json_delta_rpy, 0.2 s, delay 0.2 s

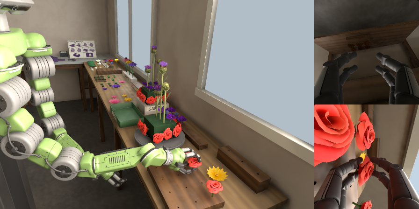R 762 -230 937, 90 17 -41, 40 8 91, 17, tips 19 -16 146, 18 17 147, -18 19 146, -18 -20 146. L 448 -14 709, 69 20 -70, -10 98 18, 44, tips 19 30 146, 18 -30 147, -18 -30 147, -18 30 146. Base. Camera 392 -894 1530, 24 88 -40, 97 -25 4

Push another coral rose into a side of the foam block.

{"right": {"grip": 0.00, "thumb": {"thumb_x": 0.0, "thumb_y": 0.5, "thumb_z": -1.5}, "index": {"index_x": 0.0, "index_y": -3.2, "index_z": -2.5}, "middle": {"middle_x": 0.0, "middle_y": -1.8, "middle_z": -1.6}, "ring": {"ring_x": 0.0, "ring_y": 2.1, "ring_z": -1.7}}}
